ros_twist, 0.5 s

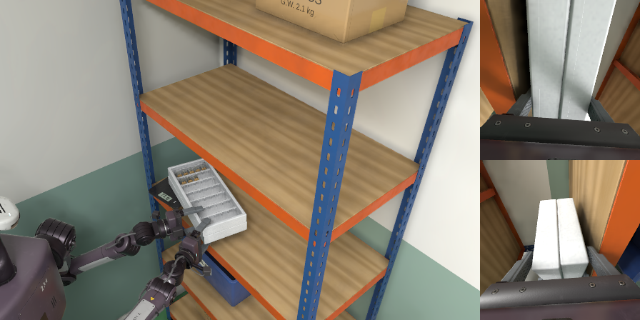R 518 420 1011, 34 94 0, 0 0 -100, 94. L 477 484 1009, 86 51 0, 0 0 100, 82. Camera 781 -662 2170, -11 79 -60, 99 14 1

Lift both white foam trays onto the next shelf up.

right_twist: {linear: {x: 0.001, y: 0.000, z: 0.002}, angular: {x: 0.00, y: 0.00, z: 0.00}}
right_gripper: {position: 0.082}
left_twist: {linear: {x: 0.000, y: 0.000, z: 0.001}, angular: {x: 0.00, y: 0.00, z: 0.00}}
left_gripper: {position: 0.076}
